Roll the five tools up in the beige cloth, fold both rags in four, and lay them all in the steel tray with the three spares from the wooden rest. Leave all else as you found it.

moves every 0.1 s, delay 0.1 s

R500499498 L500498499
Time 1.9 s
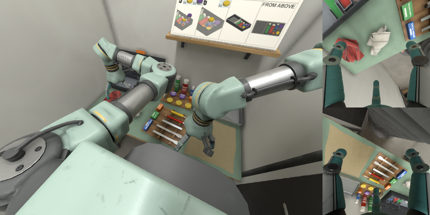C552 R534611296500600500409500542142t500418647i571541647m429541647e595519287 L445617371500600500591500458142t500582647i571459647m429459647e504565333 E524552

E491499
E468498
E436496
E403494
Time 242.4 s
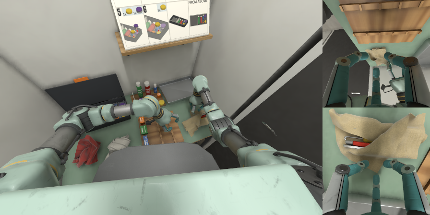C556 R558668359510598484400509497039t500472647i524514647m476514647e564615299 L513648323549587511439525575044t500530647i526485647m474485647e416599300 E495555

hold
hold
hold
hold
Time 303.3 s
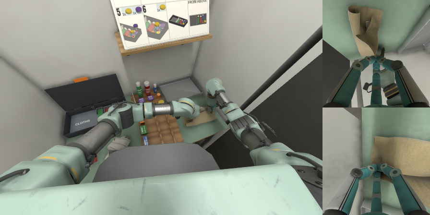C555 R593673366528596497405528510000t500495647i506503648m493506650e588611298 L556654347548578540429507570000t500508648i506495649m497499647e460599306 E495555

R498505499
R499504499
R499504499
hold
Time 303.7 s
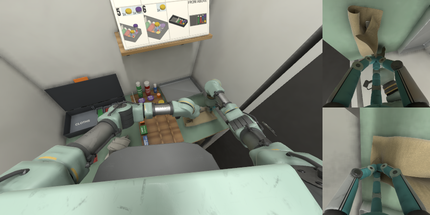C555 R593675366528596497405528510000t500495647i506503648m493506650e588611298 L556654347548578540429507570000t500508648i506495649m497499647e460599306 E495555

hold
R499499498
hold
hold
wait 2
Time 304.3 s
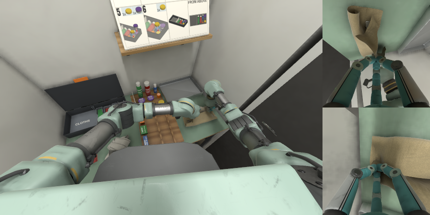C555 R593676366528596497405528510000t500495647i506503648m493506650e588611298 L556654347548578540429507570000t500508648i506495649m497499647e460599306 E495555

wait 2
R499500499 L499500501
R499501499 L499501503
R498502500 L499502505
R499502500 L499503506
R499502500m534479472 L499503506
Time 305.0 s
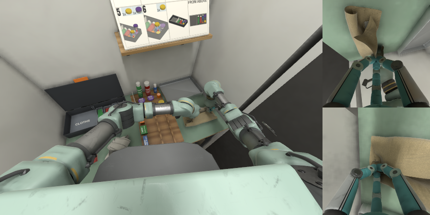C555 R593677366528596497405528510000t500495647i506503648m493506650e587611299 L556655348548578540429507570000t500508648i506495649m497499647e460599306 E495555

R499502500 L499503506
R498501499 L499502506
R499501498 L499502506
R499501498 L499501505
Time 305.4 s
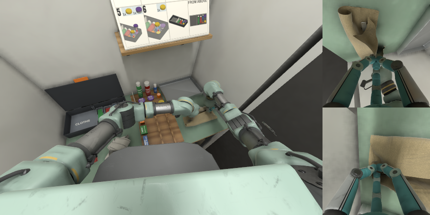C556 R589676365528596497405528510000t500495648i506503648m493506650e584609298 L553655349548578540429507570000t500508648i506495649m497499647e458597304 E495555

hold
hold
L499499499
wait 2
R499500498t500521486i475486479m530481475
R499499498t500508493i488494490m516489487
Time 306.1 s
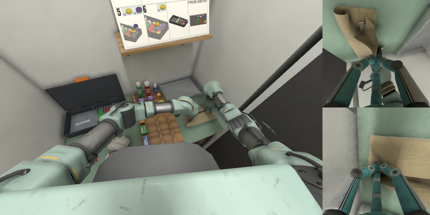C556 R589676365528596497405528510000t500495647i506503647m493506650e584609298 L553655350548578540429507570000t500508648i506495649m497499647e459597304 E495555

R499497498t500492498i505503497m498500495
R499496498t500486500i510507500m491504497
R499494498t500485501i512508501m489505498
R498493498t500490501i510507502m490505500
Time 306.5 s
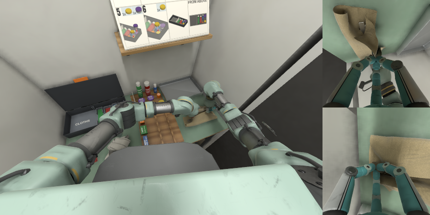C555 R593678366528596497405528510010t500486646i511506645m490507646e587611299 L556657352548578540429507570000t500508648i506495649m497499647e462598306 E495555

R498490498t500497500i505503501m496502500
R497486498t500501500i501501500
R497483499i499499500
R497482499
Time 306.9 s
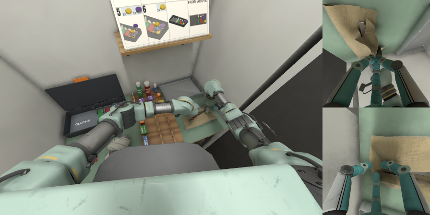C555 R592675366528596497405528511024t500480647i518510647m483510646e587611298 L556656352548578540429507570000t500508648i506495649m497499647e462598306 E495555

R497482499
R498482498
R497482498
R498483498
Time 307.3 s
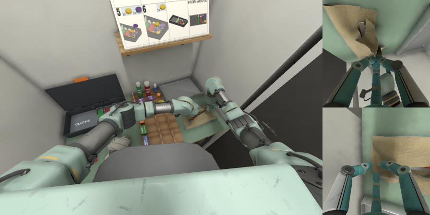C555 R592670366528596497405528510022t500481647i517509647m483510646e588610298 L556657352548578540429507570000t500508648i506495649m497499647e462598306 E495555

R498487499
hold
hold
hold
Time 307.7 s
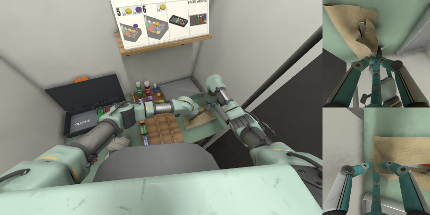C555 R591666367528596497405528510022t500481647i517509647m483510646e588610299 L556657352548578540429507570000t500508648i506495649m497499647e462598306 E495555

hold
R495498499498493499500t500491500i507505500m493504501
R491498500496486499500t500483500i514509500m486508501
R487499501494480498500
R487499502494479497500
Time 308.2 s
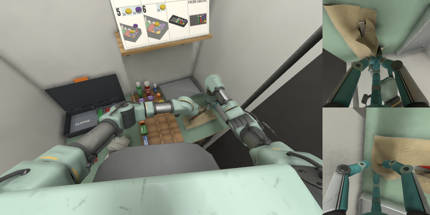C555 R589666367529596497404529498047t500467647i527516647m473516647e587610300 L556656352548578540429507570000t500508648i506495649m497499647e462598306 E495555

R486499502494478497500i504502500
R487499502494478497500
R486499502494478498500
R487499502494479498500
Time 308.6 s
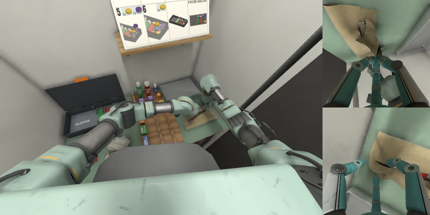C555 R586667368533594498409531472055t500464647i531518647m469518647e585609301 L556657352548578540429507570000t500508648i506495649m497499647e462598306 E495555

R487499502494479498500
R487499502494479497500
R487499502494478497500
R487499502494478497500
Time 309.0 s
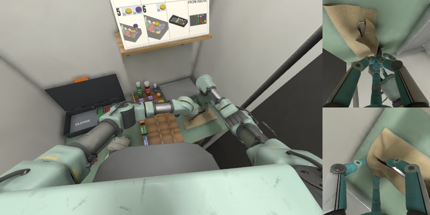C555 R582667370536593499419531449055t500464647i531518647m469518647e583609303 L556657352548578540429507570000t500508648i506495649m497499647e462598306 E495555

R487499502494478497500
R487499502494479497500
R487499502494479498500
R487499502493479498500
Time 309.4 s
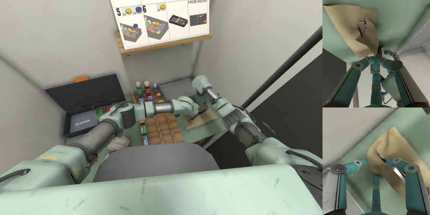C555 R578667371538592502433529431055t500464647i531518647m469518647e582608304 L556657352548578540429507570000t500508648i506495649m497499647e462598306 E495555

R487499502493478498500
R488499502494479497500
R491498501496485498500
hold
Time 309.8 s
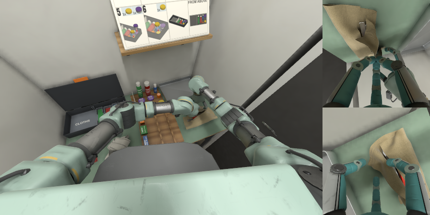C555 R574668372540591504454524414055t500464647i531518647m469518647e580607305 L556657352548578540429507570000t500508648i506495649m497499647e462598306 E495555

R497498499
hold
hold
hold
R499503498
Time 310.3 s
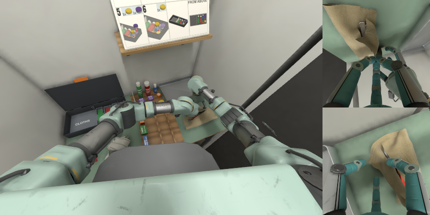C555 R574668372540591505456524413055t500464647i531518647m469518647e580607305 L556657352548578540429507570000t500508648i506495649m497499647e462598306 E495555

R499507497
R499512496
R499512496
R499511497
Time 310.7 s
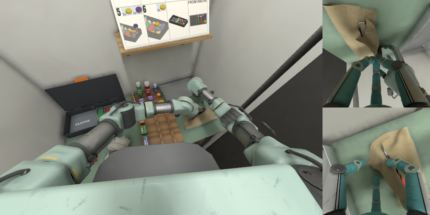C555 R574671372540591505456524413055t500464647i531518647m469518647e579608305 L556657351548578540429507570000t500508648i506495649m497499647e462598306 E495555

R500509498
R500508498
R501507498
R503504498
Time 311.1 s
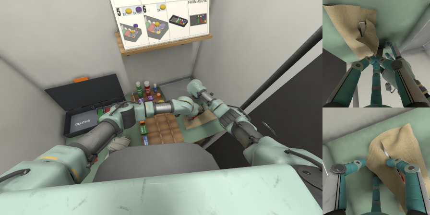C555 R574675372540591505456524413055t500464647i531518647m469518647e578609305 L556657352548578540429507570000t500508648i506495649m497499647e462598306 E495555

R506501498
R509499498
R510498498
R510498498
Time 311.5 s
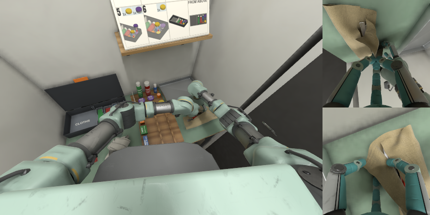C555 R577676372540591505456524413055t500464647i531518647m469518647e580609304 L556657351548578540429507570000t500508648i506495649m497499647e462598306 E495555

R510498498
R510498498
R509498498t500504500i496498500m505497500
R505497498t500505500i495497500
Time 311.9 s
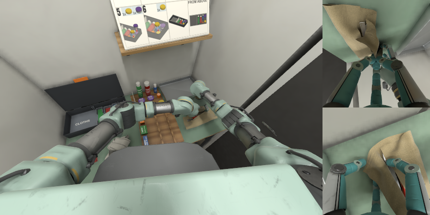C555 R580676372540591505456524413055t500464647i531518647m469518647e581608304 L556657352548578540429507570000t500508648i506495649m497499647e462598306 E495555

R500496498t500505500m505497500
R497496499t500505500i495497500m506497500
R496496499t500505500i495497500m506497500
R495496499t500505500m506497500
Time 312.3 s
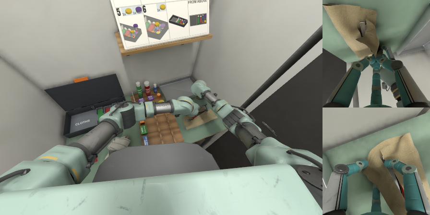C555 R580675372540592505456524413041t500471647i525515647m476514647e582608304 L556657352548578540429507570000t500508648i506495649m497499647e462598306 E495555

R495496499t500505500i495497500m506497499
R495496499t500505500i495497500m506497499
R496496499t500505500i495497500m505497500
R496495499t500505500i495497500m504497500
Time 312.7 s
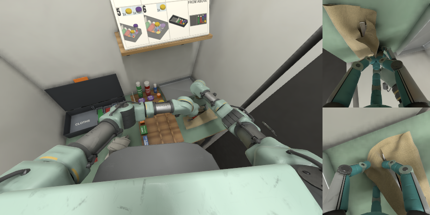C555 R579675372540591505456524413028t500477647i520511647m482511647e581608304 L556657352548578540429507570000t500508648i506495649m497499647e462598306 E495555

R496495499t500505500i495497500m504497500
R495495499t500505500i495497500m505497500
R495496498t500505500i495497500m505497500
R496496498t500505500i495497500m505497500
